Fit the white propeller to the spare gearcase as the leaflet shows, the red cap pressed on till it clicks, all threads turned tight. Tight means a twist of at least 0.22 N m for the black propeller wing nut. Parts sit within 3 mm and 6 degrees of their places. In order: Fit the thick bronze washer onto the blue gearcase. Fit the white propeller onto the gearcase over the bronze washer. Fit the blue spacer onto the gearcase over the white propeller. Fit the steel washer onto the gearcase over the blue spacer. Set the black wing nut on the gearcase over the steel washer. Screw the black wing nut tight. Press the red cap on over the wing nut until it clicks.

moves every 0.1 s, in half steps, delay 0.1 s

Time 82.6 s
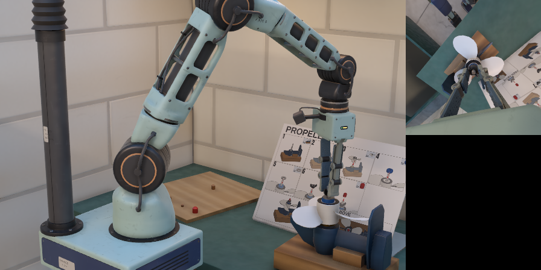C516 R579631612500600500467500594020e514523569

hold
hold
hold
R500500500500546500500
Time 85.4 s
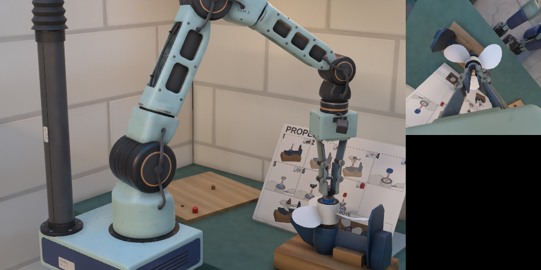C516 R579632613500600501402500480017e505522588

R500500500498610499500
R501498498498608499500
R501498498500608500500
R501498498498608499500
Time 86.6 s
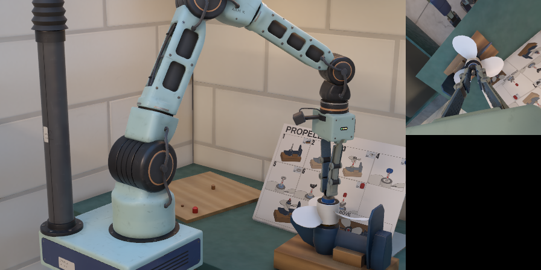C516 R579632613500600500467500594017e502523595

R501498498500500500531
hold
R500500500
hold
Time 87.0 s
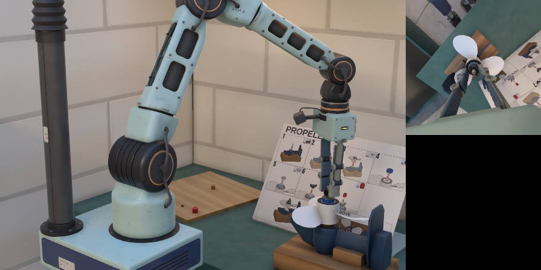C516 R579632612500600500467500594037e502523595

hold
hold
R500500500500492500500
R500500500500452500500
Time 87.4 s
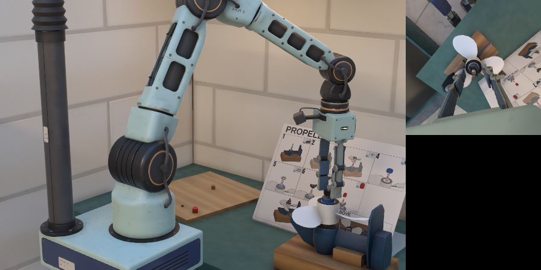C516 R579632612500600500466500594048e502523595

R500500500500412500500
R500500500500394500500
R499500502500390500500
R500500500502390501500
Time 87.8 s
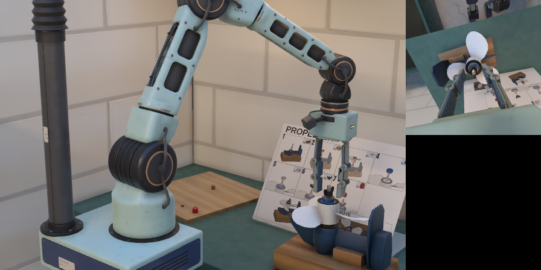C516 R579632612500600500416500554048e503523592

R500500500502392501500
R500500500502392501500
R500500500500390500500
R500500500500390500500
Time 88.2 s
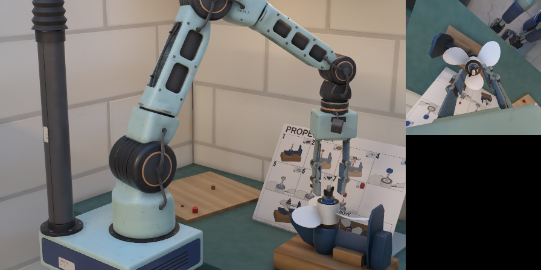C516 R579632612500600500404500474048e505522589

R500500500502392501500
R500500500502392501500
R500500500502390501500
R498500499502390501500
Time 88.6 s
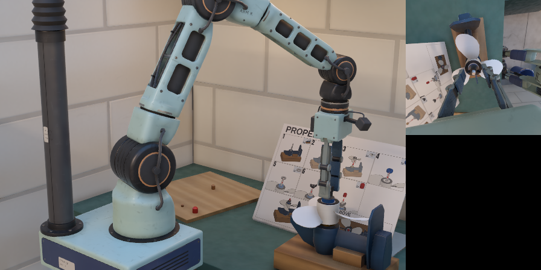C516 R579632613500600500456500410048e506522586

R500500500500392500500
R500500500501392498500
R499500502502390501500e508498479
R500500500502390501500
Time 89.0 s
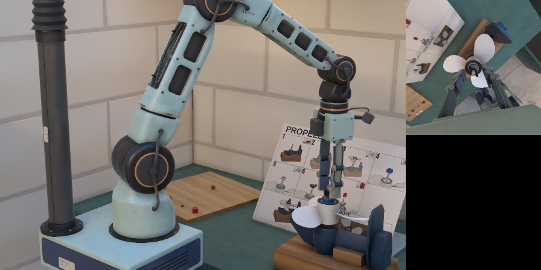C516 R579632613500600500537500407048e507522583

R501500498502392501500
R500500500500392500500
R500500500500390500500
R500500500500392500500
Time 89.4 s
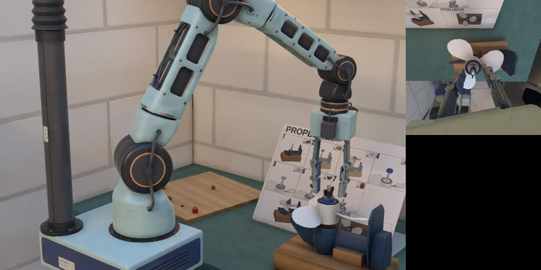C516 R579632612500600500594500465048e509522579

R500500500502392501500
R500500500502390501500
R500500500502392501500
R500502500500392500500
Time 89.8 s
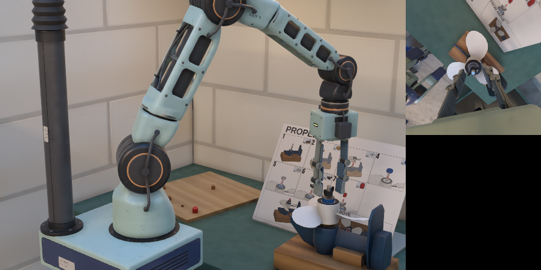C516 R579632612500600500589500546048e510522576

R500502500501390498500
R500500500502390501500
R500498500502390501500
R500500500502392501500
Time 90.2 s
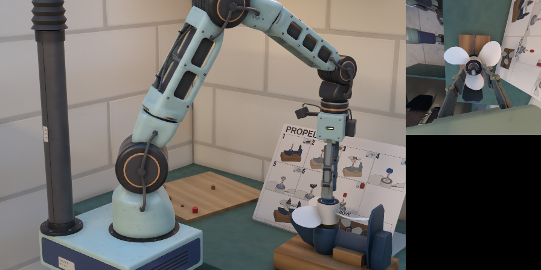C516 R579632612499600500525500597048e512522573

R497500501500398500500
R500500500501438498500
hold
R500500500500498500500
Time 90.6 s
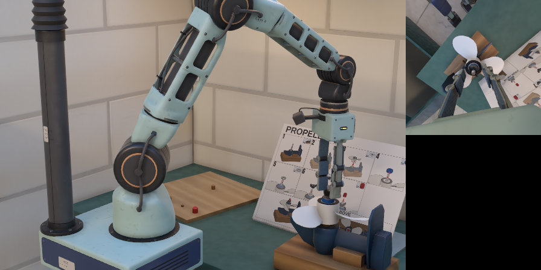C516 R579632612500600500467500594048e513523570

hold
R500500500500500500461
hold
hold
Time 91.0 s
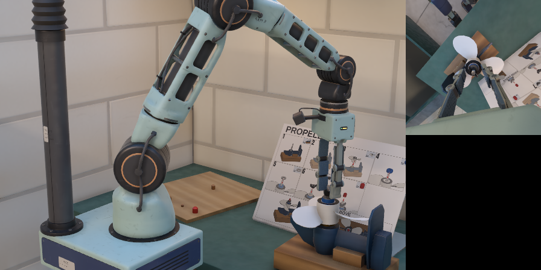C516 R579632612500600500466500594043e513523570

hold
hold
hold
hold
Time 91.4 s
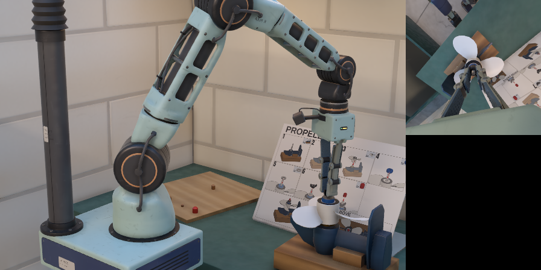C516 R579632612500600500466500594017e513523570

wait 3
R500500500500548500500
R500500500500594500500
R502500501500608500500
R501500498497608501500
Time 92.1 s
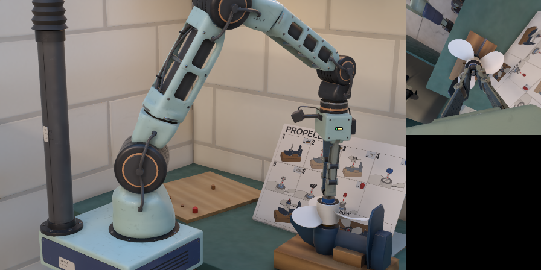C516 R579632613500600500501500600017e512522571

R501500498497610501500
R501500498498610499500
R501500498498610499500
R501500498497610501500
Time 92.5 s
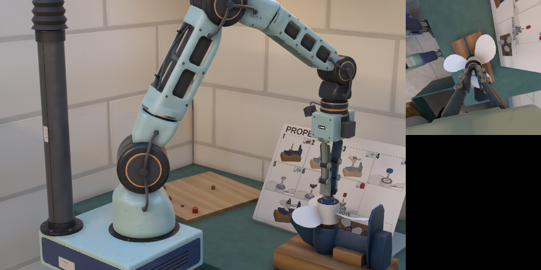C516 R579632613500600500575500566017e510522575

R501500498497610501500
R501500498498608499500
R501500498498610499500e496500507
R501500498497612501500
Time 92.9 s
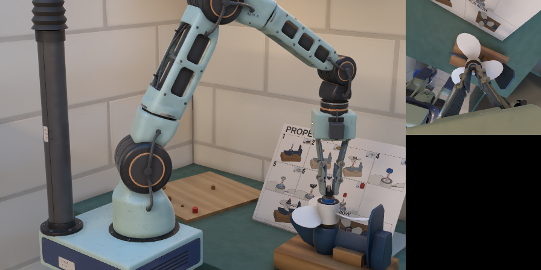C516 R579632613500600500599500490017e509522579

R501500498500608500500
R501500498498608499500
R501500498497608501500
R501500498498608499500
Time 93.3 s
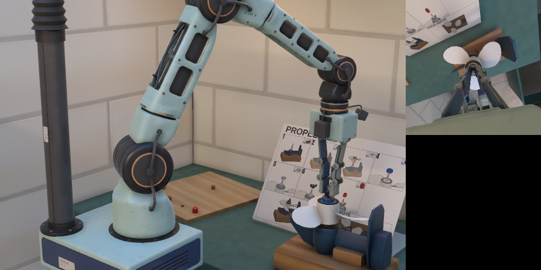C516 R579632613500600500558500418017e508522581

R498500499498610499500
R500500500498610499500
R500500500498610499500
R500500500500610500500
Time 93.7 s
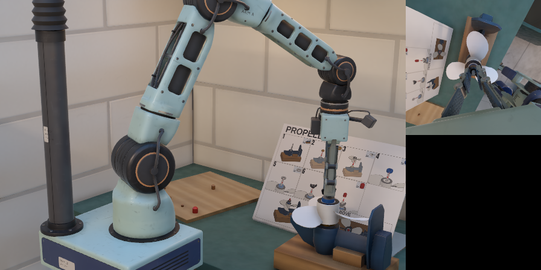C516 R579632613500600500478500402017e506522584

R500500500499610502500
R500500500497610501500
R500500500498608499500
R500500500498608499500
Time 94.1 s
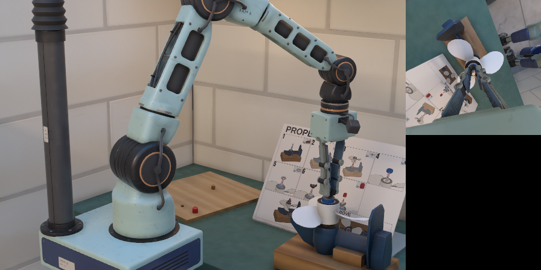C516 R579632612500600500413500451017e505522587

R500500500498610499500
R500500500498612499500
R502500501500610500500
R502500501500610500500
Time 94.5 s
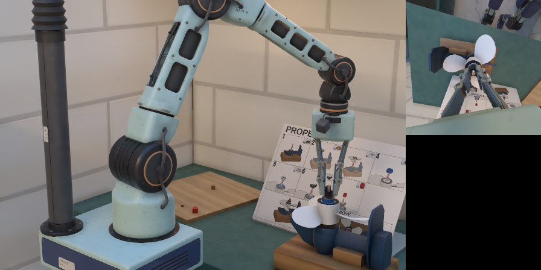C516 R579632612500600500405500532017e504522591

R502500501498608499500
R502498501498602499500e495502511
R503498499498562499500
R503498499500522500500
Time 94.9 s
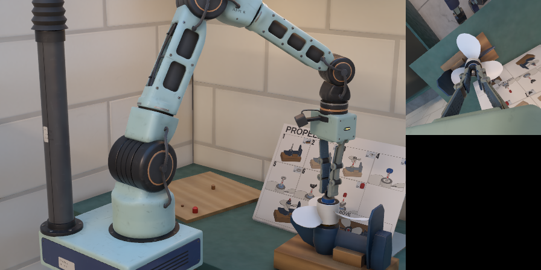C516 R579632612500600500458500591017e502523594

hold
hold
R503498499498500499531
hold
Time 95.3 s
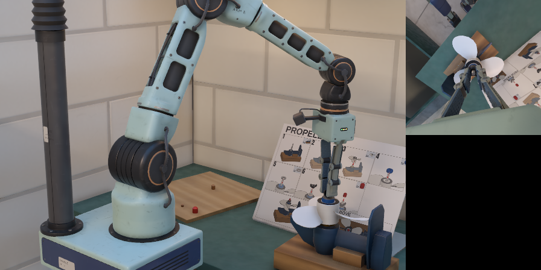C516 R579632612499600500467499594017e503523595

hold
hold
hold
hold
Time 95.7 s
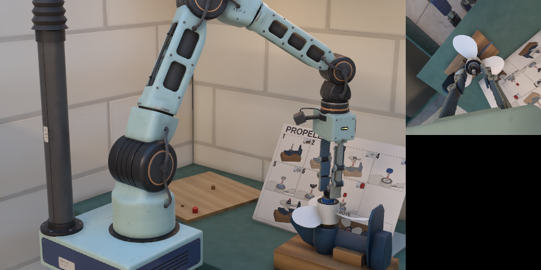C516 R579632612500600500467500595048e502523595

R499502502500474500500
R499502502502430501500
R500500500502400501500
R501498498500390500500
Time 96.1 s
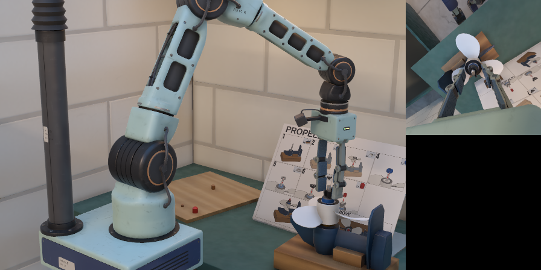C516 R579632613500600500445500584048e503523594

R500498500500392500500
R500500500502392501500
R500502500502390501500
R498500499502390501500
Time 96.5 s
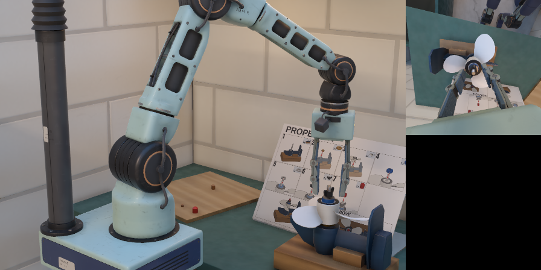C516 R579632613500600500401500515048e504522590

R498500499502392501500
R500500500500392500500
R500500500500390500500
R500500500502390501500
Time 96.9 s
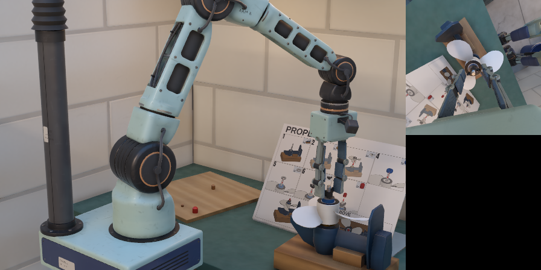C516 R579632612500600500422500437048e506522587

R501500498502392501500
R500500500502390501500
R499500502502390501500
R500500500502390501500
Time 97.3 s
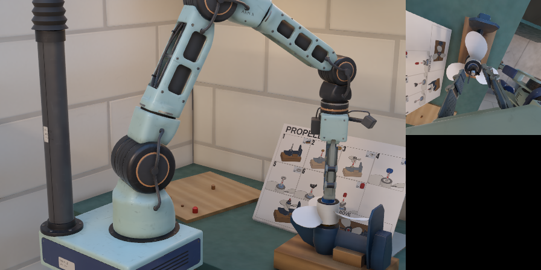C516 R579632612500600500495500400048e507522584

R500500500500390500500
R500500500501390498500
R500500500502390501500
R501500498502392501500
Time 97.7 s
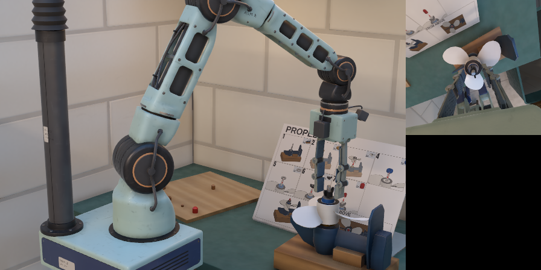C516 R579632613500600500572500430048e508522581

R500500500500392500500
R500500500500392500500
R500500500502392501500
R500500500502392501500e509502477
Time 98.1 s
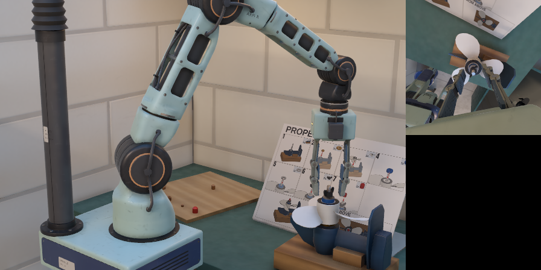C516 R579632613500600500600500506048e510522578

R500500500502390501500
R500502500500390500500
R500502500501390498500
R499500502503392499500
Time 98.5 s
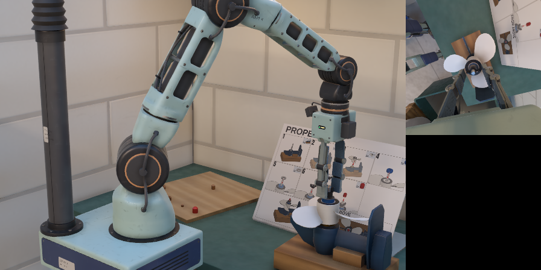C516 R579632612500600500562501578048e512522574

R500498500502392501500
R500500500500390500500
R500500500500416500500
R500500500500460500500
